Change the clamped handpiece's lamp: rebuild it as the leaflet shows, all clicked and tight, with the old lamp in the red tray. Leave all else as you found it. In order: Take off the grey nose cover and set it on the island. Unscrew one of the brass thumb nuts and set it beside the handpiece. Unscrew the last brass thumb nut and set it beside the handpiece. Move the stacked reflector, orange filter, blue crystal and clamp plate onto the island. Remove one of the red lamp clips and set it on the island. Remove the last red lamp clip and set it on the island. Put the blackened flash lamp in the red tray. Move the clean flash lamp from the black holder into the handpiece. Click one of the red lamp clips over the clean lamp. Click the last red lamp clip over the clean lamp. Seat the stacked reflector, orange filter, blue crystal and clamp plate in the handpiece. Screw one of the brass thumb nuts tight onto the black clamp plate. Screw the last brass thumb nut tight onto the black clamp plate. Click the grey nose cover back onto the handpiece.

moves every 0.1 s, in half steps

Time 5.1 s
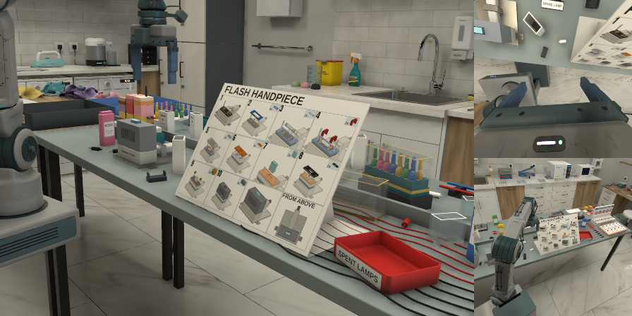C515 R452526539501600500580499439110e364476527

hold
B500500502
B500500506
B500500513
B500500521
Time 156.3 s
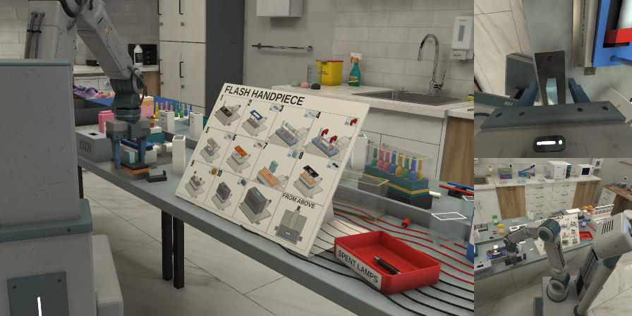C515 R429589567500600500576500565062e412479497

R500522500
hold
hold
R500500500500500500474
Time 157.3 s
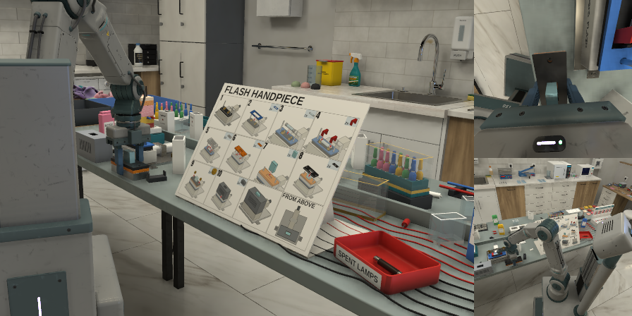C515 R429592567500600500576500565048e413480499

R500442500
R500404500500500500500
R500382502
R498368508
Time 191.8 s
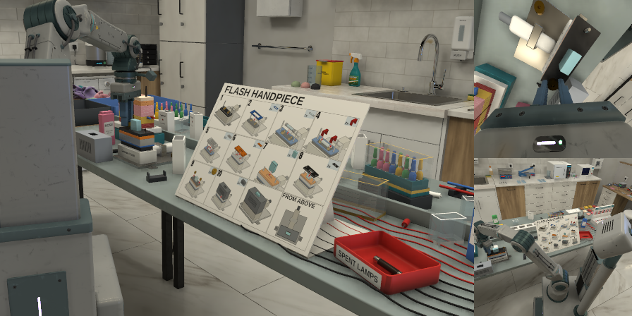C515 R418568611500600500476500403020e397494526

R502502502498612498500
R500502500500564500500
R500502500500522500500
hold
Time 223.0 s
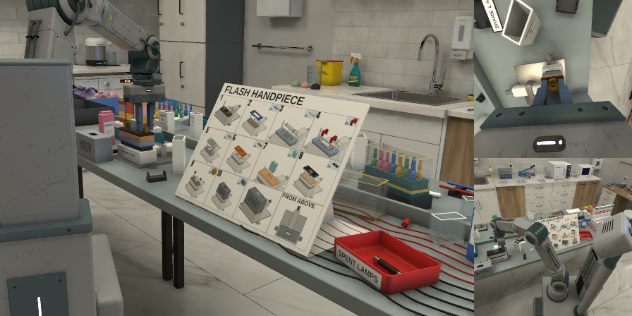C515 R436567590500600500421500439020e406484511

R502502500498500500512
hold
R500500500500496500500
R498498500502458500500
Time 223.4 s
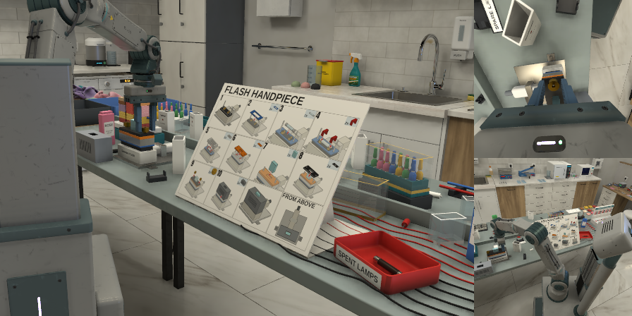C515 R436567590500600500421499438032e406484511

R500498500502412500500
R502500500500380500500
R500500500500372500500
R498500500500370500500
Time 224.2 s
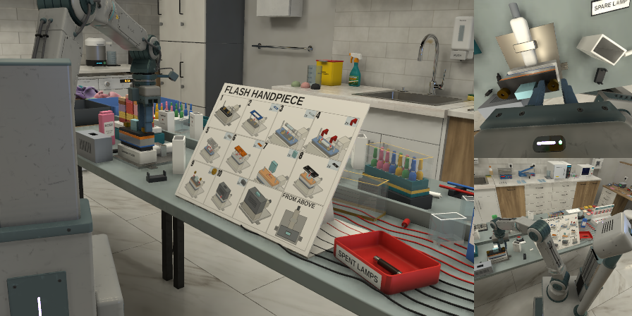C515 R436567591500600500565500424032e412484509

R500500500500370500500
R500502500500372500500
R502502500500372500500
R500500500500372500500
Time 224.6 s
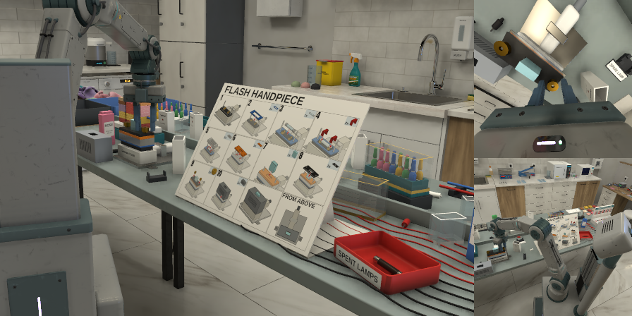C515 R436567590500600500600500504032e415483508

R498498500500370500500
R500500500500370502500
R500500498500370502500
R500500500500372500500e524500493
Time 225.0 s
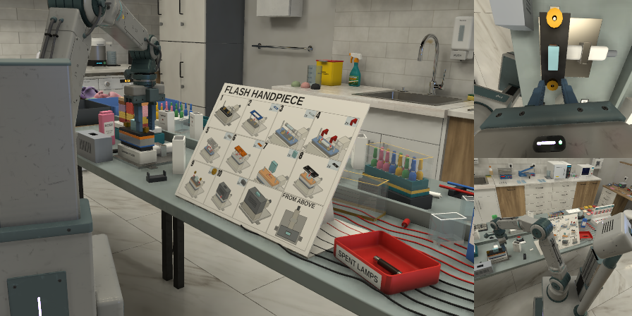C515 R436567590500600500559500581032e418483508

R500500500502372500500
R502500500502372500500
R500500500500370500500
R498500500500370500500
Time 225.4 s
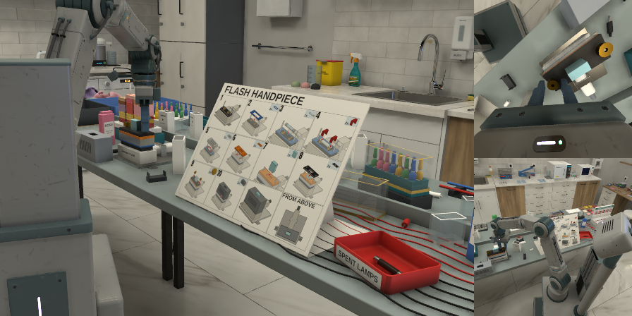C515 R436567590500600500474500596032e422484507

R500500500500374502480
R502500500500412502500
R500500500500460500500
hold
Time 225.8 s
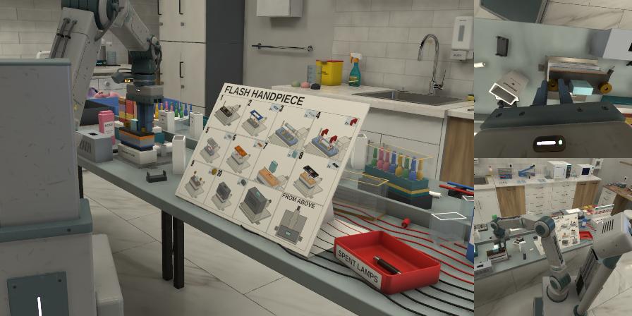C515 R436567590500600500423500564021e425484506

R500500500500504500500
R500500500500540500500
R500500500500588500500
R500500500500620498500
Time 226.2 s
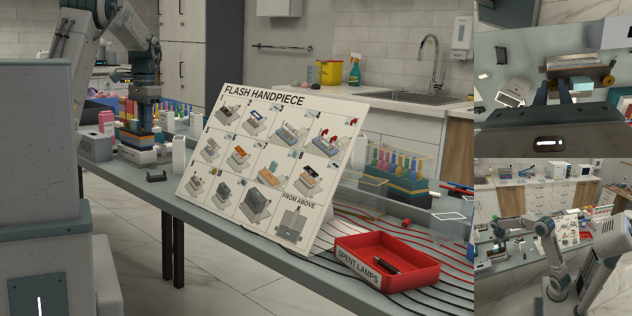C515 R436567590500600500443500582020e424484506

R500500500500628498500
R500500500498628500500
R500500500498630500500
R500500502498630500500
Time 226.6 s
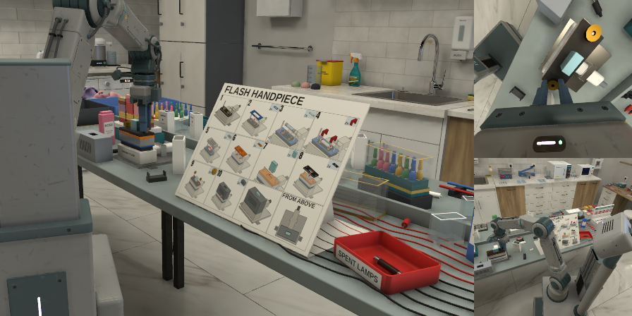C515 R436567590500600500528500596020e420483507

R500500502500630498500
R500500502500628498500
R500500502500628500500
R500500502500628500500
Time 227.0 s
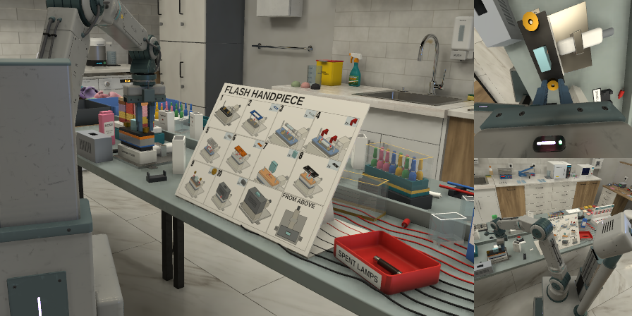C515 R436567590500600500593500538020e417483508

R500500502500630500500
R500500502498630500500
R500500502498630500500
R500500502500628500500
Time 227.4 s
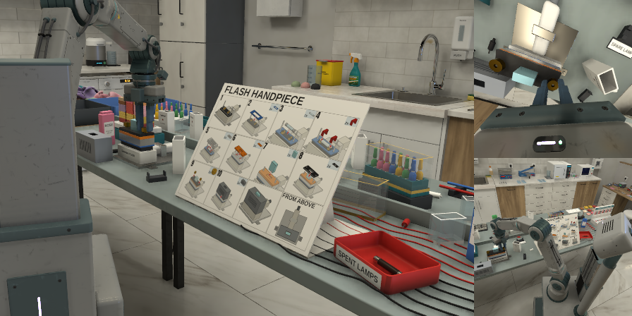C515 R436567590500600500587500451020e413483509

R502500502500628498500
R502500502500630498500
R502500502500630498500
R502502502498630498500
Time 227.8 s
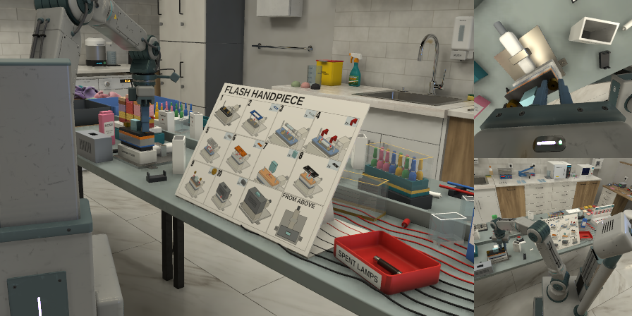C515 R436567590500600500516500401020e410484510

R502502502498628498500
R502502502498628498500
R502502500498626498500
R502502500500590500500
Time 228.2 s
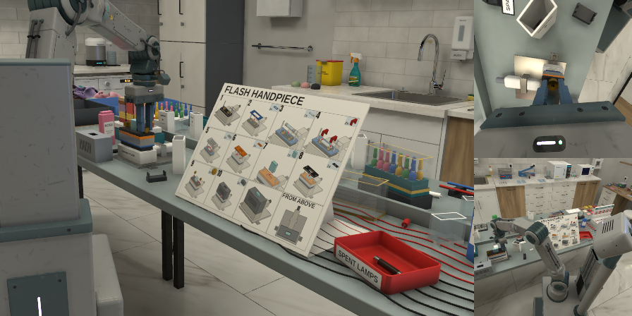C515 R436567590500600500433500425020e407484511

R500502500500542500500
hold
R500500500500500500490
hold
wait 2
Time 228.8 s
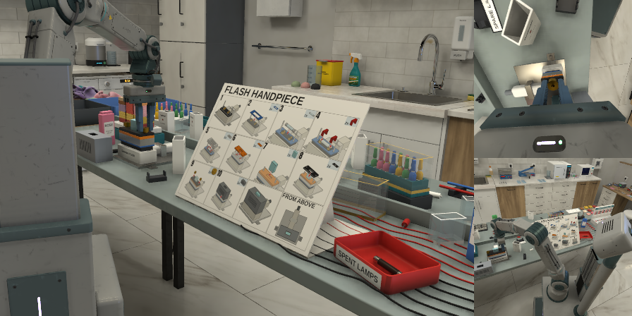C515 R436567590500600500421500439020e406484511

R502500500498500500512
hold
hold
hold
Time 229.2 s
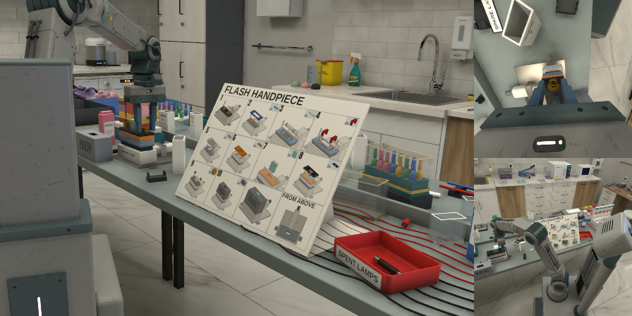C515 R436567590500600499421499439032e406484512

R498500500502480500500
R500500500502434500500
R500500500500394500500
R502500500500376500500
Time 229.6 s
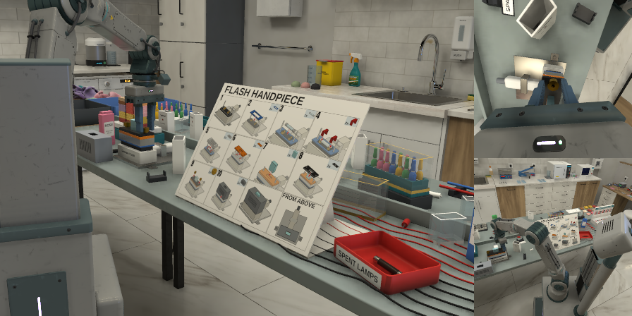C515 R436567590500600500450500413032e407484511

R500500500500372500500
R500500498502370500500
R498500500500370502500
R500500500500370502500
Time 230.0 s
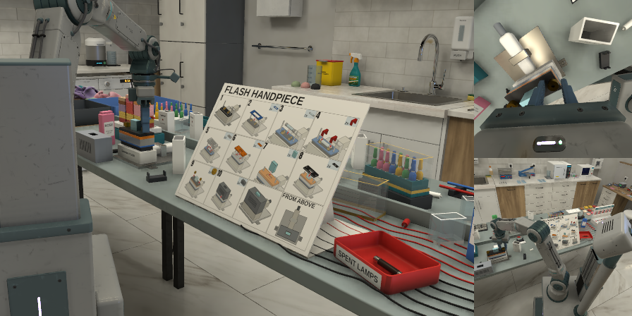C515 R436568590500600500526500403032e411484510

R500500500500372500500e524498495
R500498500502372500500
R500498500500372500500
R500500500500370500500
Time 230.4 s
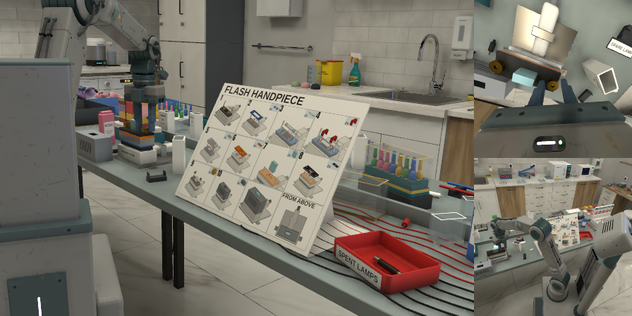C515 R436567590500600500592500460032e415483509

R500502500500370500500
R502500500500372502500
R500500500500372502500
R500500500500372500500
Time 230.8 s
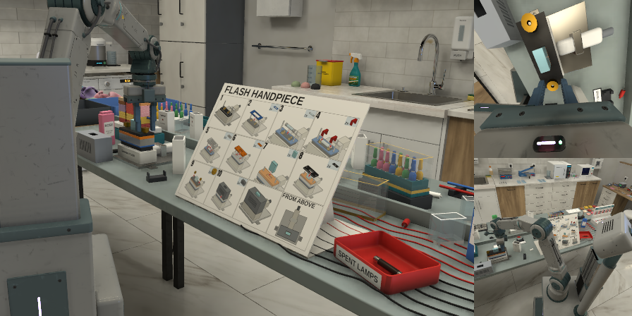C515 R436567590500600500583500556032e418483508

R500500500500370500500
R500500500500370500500
R500500500500372502500
R500498500502372502500
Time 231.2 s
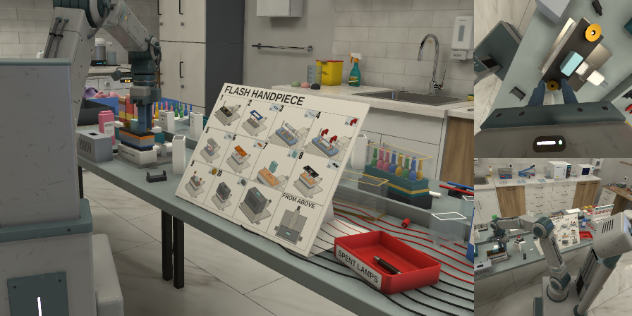C515 R436568590500600500507500600032e421483507

R500500500502372500500
R500500500500370500500
R500500500500390500480
R502500500500436500500
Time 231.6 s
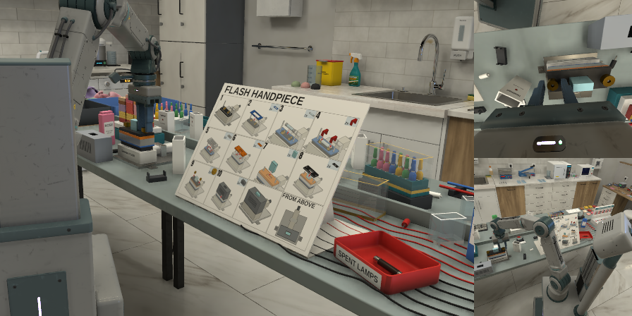C515 R436567591500600500429500570030e424484507

R500500498500478500500
hold
R500500498500518500500
R500500498500564500500
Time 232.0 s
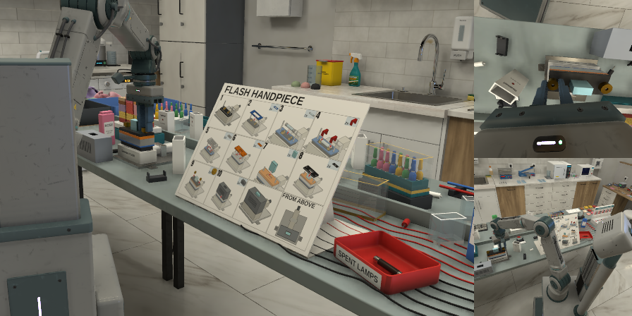C515 R436567591500600500425500566021e424484506

R500500500500608500500
R498500500500628500500
R498500500500630500500
R498500500500628500500
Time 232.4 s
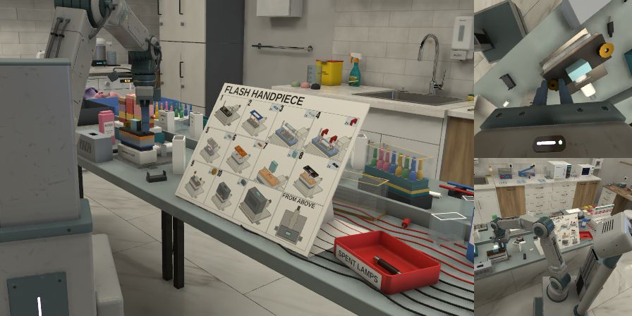C515 R436567590500600500495500600021e421483507

R498500500500628500500
R498500502498630500500
R498500502498618500500
R500500502500586500500
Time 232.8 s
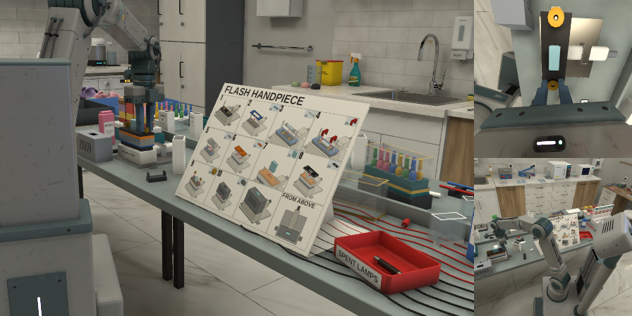C515 R436567590500600500567500574021e418483508

R500500502500558500500
R500500502500544500500
R500500502500542500500
R500500502500542500500
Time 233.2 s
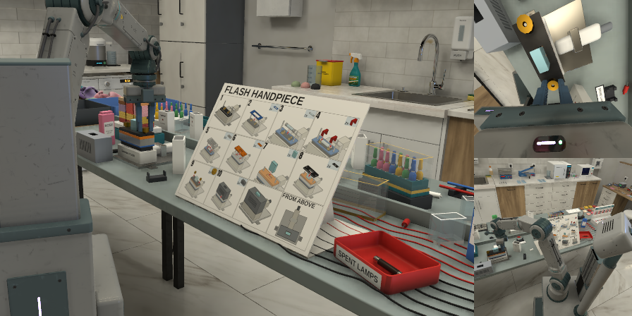C515 R436567590500600500593500537020e416483508

R500500502500556500500
R500500502500586498500
R500500502500612498500
R500500502500626498500
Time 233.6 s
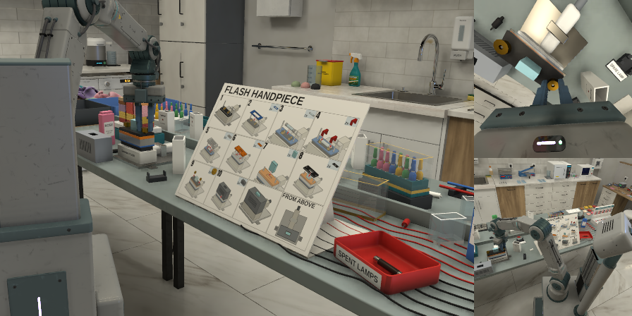C515 R436568590500600500598500483020e414483509

R500502502500630500500
R500502502500630500500e492502504
R500502502500628500500
R502502502500628498500
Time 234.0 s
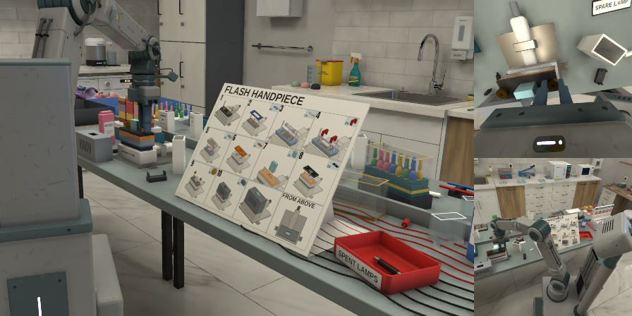C515 R436568590500600500557500418020e412483509

R502502502498616498500
R502502502498586500500
R502502502500558500500
R502502502500546500500
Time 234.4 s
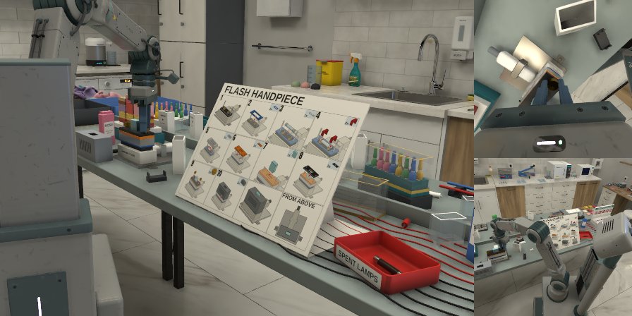C515 R436568590500600500486500401020e410484510

R500502502500544500500
R500502500500542498500
R500502500500554498500
R502502500498586500500
